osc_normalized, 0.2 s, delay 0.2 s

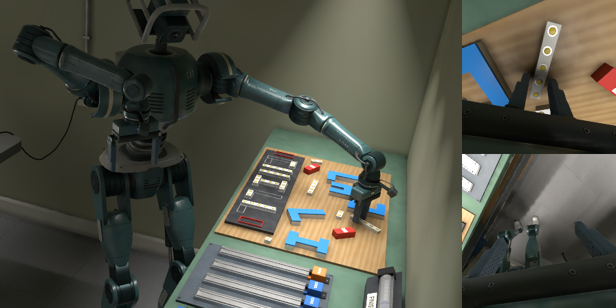R 406 -264 288, 0 0 -100, 0 -100 0, 110. L 567 497 28, -1 1 -100, 14 -99 -1, 30. Base. Camera 1643 -891 977, -72 55 -42, 56 82 12

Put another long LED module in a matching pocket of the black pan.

[0.000, 0.000, 0.000, 0.000, 0.000, 0.000, -1.00, 0.001, -0.001, 0.006, 0.000, 0.000, 0.000, 0.79, 0.000, 0.000, 0.000]
